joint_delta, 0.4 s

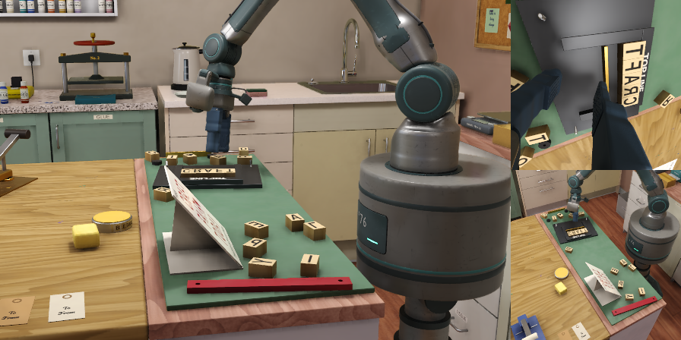R joints 42 30 108 21 45 -21, 457 -296 84, 16 20 -97, 58 77 26, 48. Torso joints 221. Base. Camera 817 1267 429, -28 -93 -24, -96 29 0

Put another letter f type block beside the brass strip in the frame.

R574464568478380880500 B500500500
